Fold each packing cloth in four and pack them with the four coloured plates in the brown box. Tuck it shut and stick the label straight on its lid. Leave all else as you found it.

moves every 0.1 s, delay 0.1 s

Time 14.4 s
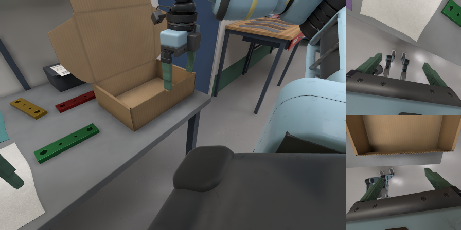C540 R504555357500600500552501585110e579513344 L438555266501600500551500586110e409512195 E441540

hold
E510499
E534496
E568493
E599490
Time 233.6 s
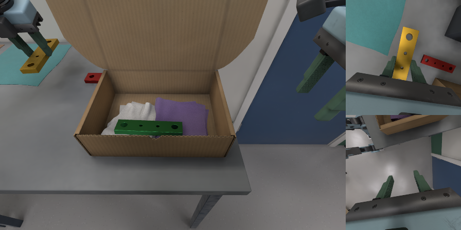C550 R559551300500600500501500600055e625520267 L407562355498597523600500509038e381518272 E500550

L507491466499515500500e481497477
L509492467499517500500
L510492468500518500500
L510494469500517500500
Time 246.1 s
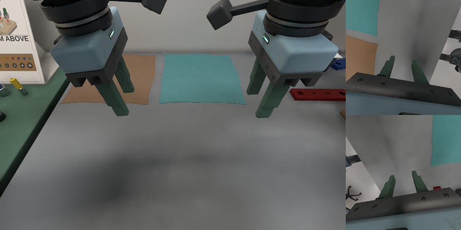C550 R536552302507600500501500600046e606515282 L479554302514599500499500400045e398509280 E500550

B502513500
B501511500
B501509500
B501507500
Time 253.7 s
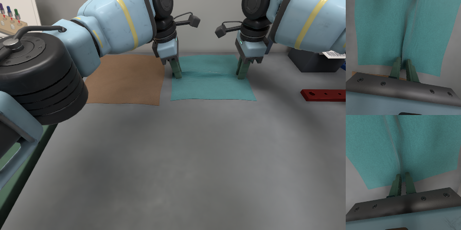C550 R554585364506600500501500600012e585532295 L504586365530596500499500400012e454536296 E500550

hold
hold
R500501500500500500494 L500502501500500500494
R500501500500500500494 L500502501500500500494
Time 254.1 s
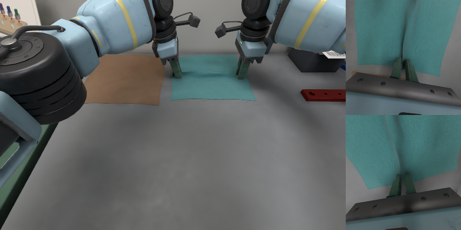C550 R554585364506600500501500600012e585532295 L504586365530595500499500400012e453536296 E500550

hold
R500502501500500500495
hold
hold
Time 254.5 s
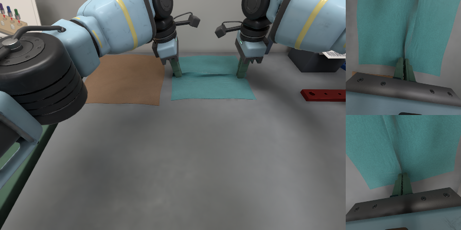C550 R554585364505600500501500600002e585532295 L504586365530595500499500400004e454536296 E500550

hold
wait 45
R500495499 L500496499
R500488499 L499489498
R499484498 L499484498500500500495
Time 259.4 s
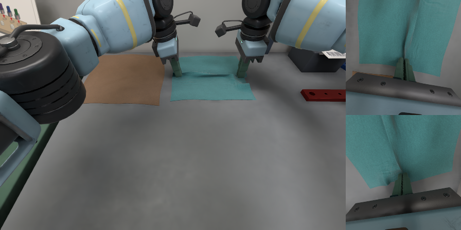C550 R554583364506600500501500600002e585532295 L504585364530596500499500400003e453536295 E500550

R498484497 L499483498
R499484498 L499484497
R500485499 L499486498
R499491499 L499491499
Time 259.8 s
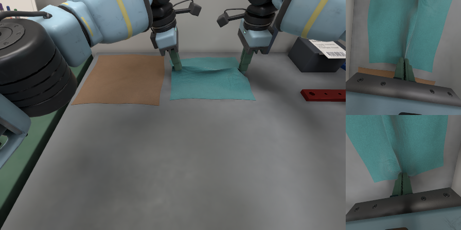C550 R553576363505600500501500600002e585529294 L504578363530596500499500400002e451532296 E500550

hold
hold
hold
R501499500500500500523
R502494500500500502500 L500500500
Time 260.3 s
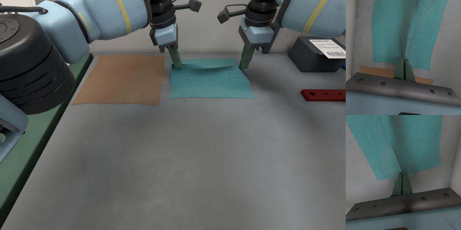C550 R553575363506600500501500600002e585528294 L504577363530596500499500400002e451531296 E500550

R503488501500500503540
R503486501500500503533
R502487501500500503500
R501492500
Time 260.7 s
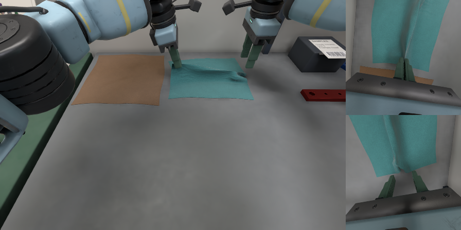C550 R554570363501600500501500600050e586526294 L504577363530596500499500400002e451531296 E500550

R501497500500500501500
R500500500
hold
hold
hold
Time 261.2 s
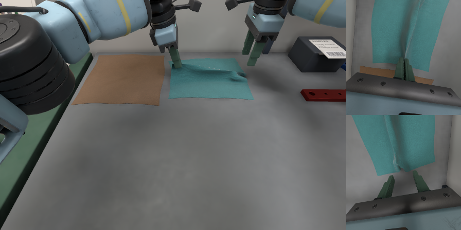C550 R554569363500600500501500600050e586526293 L504577363530596500499500400002e451531296 E500550

R500503500500500500503 L500502500
R499507501500500501511e500500500 L500504500
R498513502 L500507501
R498517502500500502505 L500509501
R498520501 L501511501e500503500
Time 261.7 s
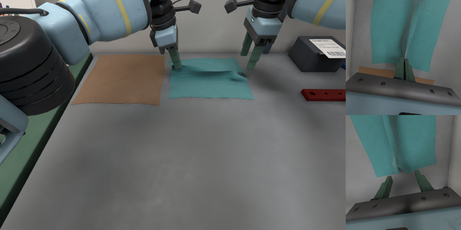C550 R554571363499600500501500600061e586526294 L504578363530596500499500400002e451532296 E500550

R500522500500500502500 L501512501e499502499
R500521500 L501511501
R500519500 L501510500
R499514500 L500509500
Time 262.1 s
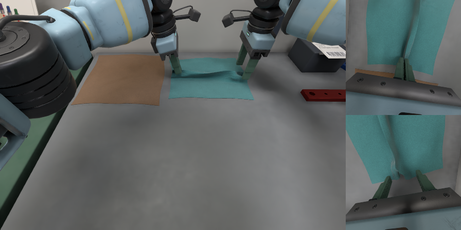C550 R554581364496600500501500600066e588531294 L504583364530595500499500400002e451533296 E500550

R500509500 L500506501
R500504500
hold
hold
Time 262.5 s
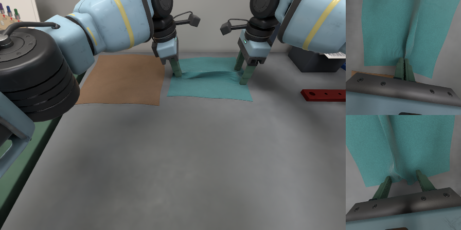C550 R554585364496600500501500600066e589533294 L504586364530595500499500400002e451535296 E500550

R500501500500500500514
hold
hold
hold
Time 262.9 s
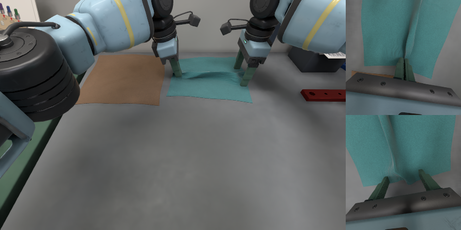C550 R554585364496600500501500600080e588533294 L504586364530596500499500400002e451535296 E500550

R500501500500500500515
hold
hold
hold
R500501501500500500513
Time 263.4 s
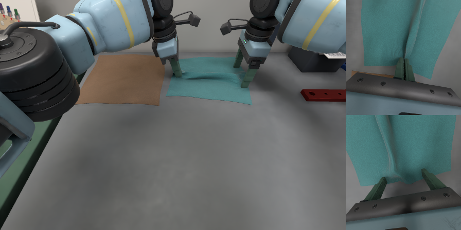C550 R554585364496600500501500600095e588533294 L504586364530596500499500400002e451535296 E500550

hold
hold
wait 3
R500499500
R500496500501500501496
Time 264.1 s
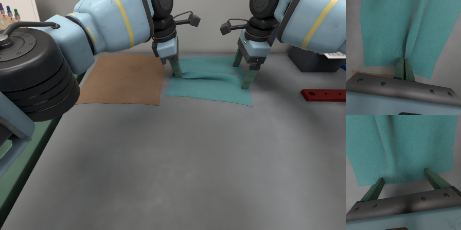C550 R554585364497600499501501600108e588533294 L504586364530596500499500400002e451535296 E500550

R499492500501500503500
R499490500500500504475
R497490500500500504500
R496492501500500503464
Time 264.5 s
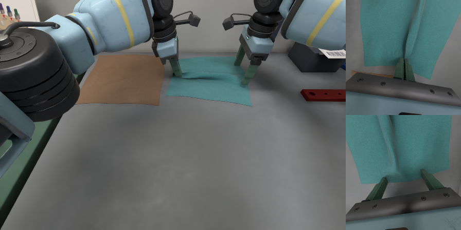C550 R553581364492600500501500600079e589532293 L504586364530596500499500400002e451535296 E500550

R497499501500500502500
R498505500500500501485
R499509500
R499510500
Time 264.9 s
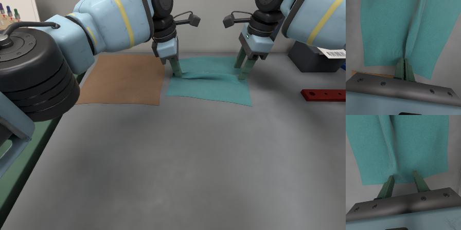C550 R552582364490599500501500600051e589533294 L504586364530596500499500400002e451535296 E500550

R500509500
R500506500
hold
hold
